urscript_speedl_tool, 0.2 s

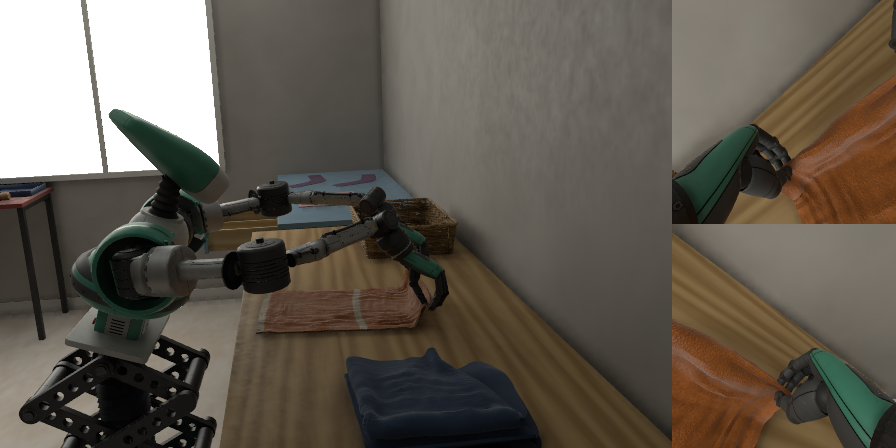R 192 547 1408, -1 100 -1, 100 0 -3, 3, tips 17 42 122, 22 61 125, 3 61 125, -13 55 122, -28 57 109. L 186 546 1649, -1 100 1, -100 -1 3, 0, tips 16 -45 121, 20 -60 125, 4 -58 124, -12 -54 122, -27 -56 109. Base. Camera 1393, -1 24 97, 100 4 0

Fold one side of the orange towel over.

speedl(in_tool([0.004, -0.067, -0.047, 0.00, 0.00, 0.00]), a=5) # right
rq_move(255) # right
set_thumb([0.000, 0.000, 0.000]) # right
set_index([0.000, 0.000, 0.000]) # right
set_middle([0.000, 0.000, 0.000]) # right
set_ring([0.000, 0.000, 0.000]) # right
set_little([0.000, 0.000, 0.000]) # right
speedl(in_tool([-0.001, 0.067, -0.047, 0.00, 0.00, 0.00]), a=5) # left
rq_move(255) # left
set_thumb([0.000, 0.000, 0.000]) # left
set_index([0.000, 0.000, 0.000]) # left
set_middle([0.005, 0.007, 0.001]) # left
set_ring([0.000, 0.000, 0.000]) # left
set_little([0.000, 0.000, 0.000]) # left
set_base([0.000, 0.000, 0.00])
